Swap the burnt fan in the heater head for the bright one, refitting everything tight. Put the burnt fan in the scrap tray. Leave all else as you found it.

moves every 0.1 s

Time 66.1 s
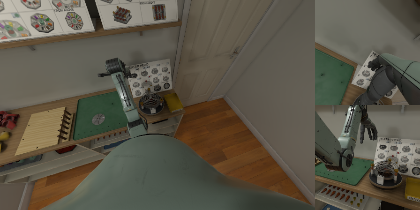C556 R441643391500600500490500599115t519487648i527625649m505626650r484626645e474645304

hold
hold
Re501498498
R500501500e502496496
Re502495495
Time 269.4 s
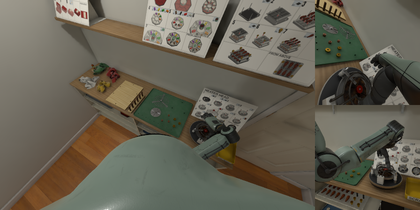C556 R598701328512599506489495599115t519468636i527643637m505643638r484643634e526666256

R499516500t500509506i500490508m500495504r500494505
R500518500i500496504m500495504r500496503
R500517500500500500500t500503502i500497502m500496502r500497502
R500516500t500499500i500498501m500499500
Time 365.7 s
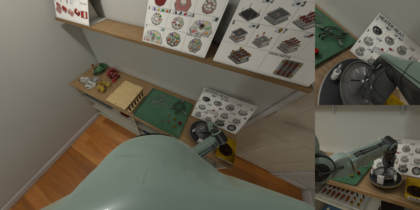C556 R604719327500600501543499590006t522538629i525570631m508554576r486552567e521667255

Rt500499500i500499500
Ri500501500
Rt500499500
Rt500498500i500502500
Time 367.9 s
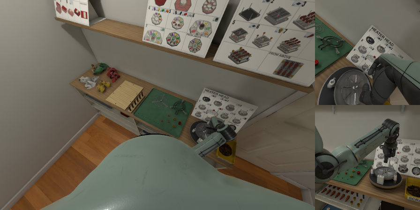C556 R604699327500600500543500590020t522530630i523583633m508553591r487548580e524666256

Rt500471519i503532518m498529549
Rt499464513i504532510m499556551
Rt498471503i507522501m500566532
Rt498485499i506510499m502541510
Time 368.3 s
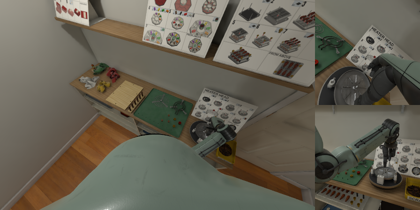C556 R604699327500600500543500590101t521493649i527621650m506604649r487548580e524666256

Rt498494499m502522501
hold
R499500500t500501500i500497501m501498500
R493499503t500504502i500494501m500491500
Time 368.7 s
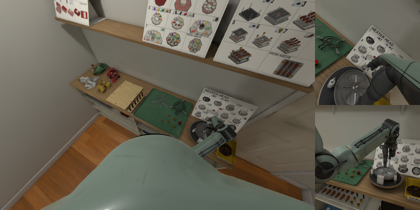C556 R604699327500600500543500590115t519488648i531624649m508624650r487548580e524666256

R485498508t500507501i500491501m500489500
R473496514t500510501i500490500m500490500
R462494520t500511500i500490499m500490499
R454494524t500511500i500491499m500489500
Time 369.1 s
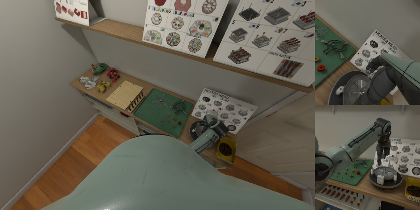C556 R592697333500600500543500590093t520499649i531611650m508610650r487548580e518667255

R451495525t500510500i500491500m500489500
R450503526t500510500i500491500m500489500
R452513525500500501500t500511500i500489500m500489500
R458528522t500510500i500489500m500489500
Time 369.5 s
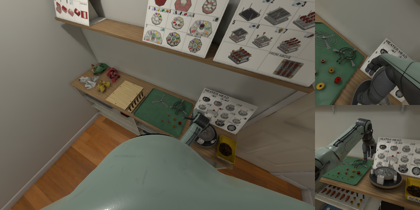C556 R571699344500600500543500590067t520512649i531599650m508596650r487548580e510669253

R465540518t500510500i500489500m500489500
R472544514t500510500i500489500m500490500
R477542511t500510500i500495500m500495500
R484533509t500509500i500495500m500497500
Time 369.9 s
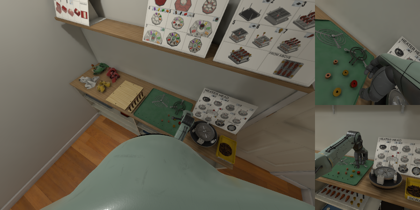C556 R558717351500600499543501590042t520524649i531586650m508584650r487548580e505669249

R489523506t500500499i500498500m500498500
R494512503t500505499i500494499m500495499r500500498
Rt500501500i500498500m500499500r500501500
Rt500503500m500499500r500501500
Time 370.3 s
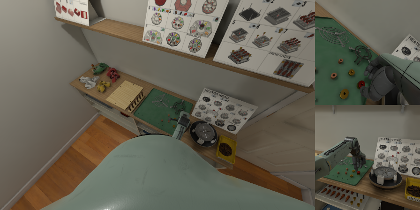C556 R555723353500600500543500590033t520529648i531581649m508580649r487548579e504669248

Rt501510498i499496499m500496499r500500498
Rt500501500i500500501m500501500r500499501
Ri500501500
Rm500504501r500500502
